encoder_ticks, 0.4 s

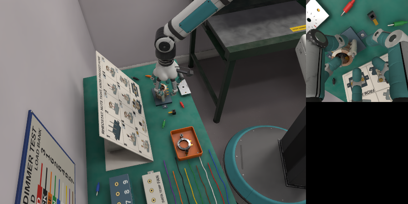R joints -5 47 87 0 46 -17, 663 48 124, 0 0 -100, 93 37 0, 56, tips 0 -35 147, 35 -11 147, 21 29 147, -22 30 147, -35 -11 147. Torso joints 753. Camera 555 717 884, 16 -60 -78, -98 -17 -7
1996,2587,3035,2048,2569,1851,56,0,-35,147,35,-11,147,21,29,147,-22,30,147,-35,-11,147,753

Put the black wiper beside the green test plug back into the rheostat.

1945,2602,3093,2051,2499,1901,33,0,-24,147,24,-7,147,14,19,147,-15,20,147,-24,-7,147,753
